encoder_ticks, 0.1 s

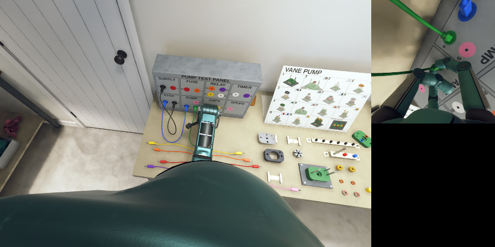R joints -8 16 81 0 -85 -1, 605 73 928, 78 12 -61, 60 9 79, 22, tips 0 29 105, 12 7 148, -13 8 149. Torso joints 811. Base. Head 18 61. Camera 93 21 1688, 47 16 -87, 32 -95 0
1960,2228,2974,2049,1083,2038,22,0,29,105,12,7,148,-13,8,149,811,0,0,2048,2257,2737

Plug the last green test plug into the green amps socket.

1960,2226,2975,2049,1082,2038,35,0,29,106,20,11,146,-22,13,147,811,0,0,2048,2256,2737
